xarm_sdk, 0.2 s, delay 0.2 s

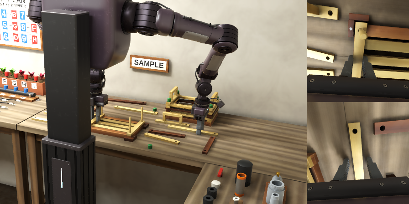R 414 -368 813, 0 0 -100, -100 -1 0, 41. L 284 110 835, 0 0 -100, 2 -100 0, 21. Base. Camera -1244 -744 1535, 89 33 -33, 36 -93 4
right.set_servo_cartesian([413.9, -367.8, 813.1, 179.8, 0.0, -89.4])
right.set_gripper_position(315)
left.set_servo_cartesian([283.9, 109.7, 834.9, -179.9, 0.2, 0.9])
left.set_gripper_position(161)
base.move(0.0, 0.0, 0.0)

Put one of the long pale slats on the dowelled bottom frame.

right.set_servo_cartesian([413.8, -368.2, 814.4, 179.8, 0.0, -89.4])
right.set_gripper_position(6)
left.set_servo_cartesian([284.0, 110.0, 835.3, -179.9, 0.2, 1.0])
left.set_gripper_position(292)
base.move(-0.2, 0.1, 0.0)
